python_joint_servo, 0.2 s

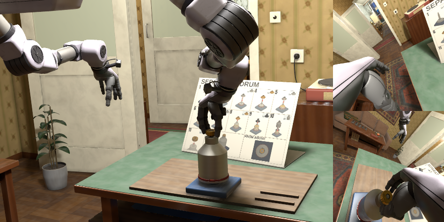R joints -32 48 115 59 -43 -32, 312 -383 192, 0 -1 -100, 76 65 -1, 41, tips 15 19 124, 23 74 125, 5 74 125, -11 40 66, -27 38 59. L joints 29 -14 63 163 56 -172, 635 25 223, 0 0 -100, -100 0 0, 96, tips 15 12 123, 26 -105 124, 5 -106 125, -16 -106 122, -40 -102 103. Torso joints 672. Base. Camera -1055 -567 575, 95 22 -22, 21 -98 -6
right.servo_j([-0.558, 0.838, 2.009, 1.024, -0.754, -0.553])
right.gripper.move(0.041)
right.move_thumb(0.015, 0.019, 0.124)
right.move_index(0.023, 0.074, 0.125)
right.move_middle(0.005, 0.074, 0.125)
right.move_ring(-0.011, 0.040, 0.066)
right.move_little(-0.027, 0.038, 0.059)
left.servo_j([0.509, -0.239, 1.101, 2.852, 0.980, -3.009])
left.gripper.move(0.096)
left.move_thumb(0.015, 0.012, 0.123)
left.move_index(0.026, -0.105, 0.124)
left.move_middle(0.005, -0.106, 0.125)
left.move_ring(-0.016, -0.106, 0.122)
left.move_little(-0.040, -0.102, 0.103)
torso.move(0.672)
base.move(0.000, 0.000, 0.000)

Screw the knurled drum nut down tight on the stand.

right.servo_j([-0.375, 0.856, 1.884, 1.384, -1.097, -1.173])
right.move_thumb(0.015, 0.018, 0.124)
right.move_ring(-0.012, 0.041, 0.065)
left.servo_j([0.509, -0.238, 1.102, 2.854, 0.981, -3.010])
